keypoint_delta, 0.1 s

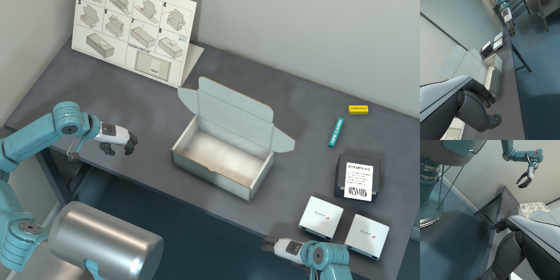R 186 1584 595, 8 99 11, -83 1 56, 96, tips 16 -22 117, 21 115 118, 4 116 119. L -274 1484 878, -2 100 9, -99 0 -16, 26, tips 15 -26 124, 21 -67 125, 4 -67 125. Base. Camera 2454, -1 85 52, 100 1 0

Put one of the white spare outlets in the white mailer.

R501501501500500499500500499t500499500i500500501m500499501 L501500501496500498505500500t500500500i500500500m500500500 B520484513
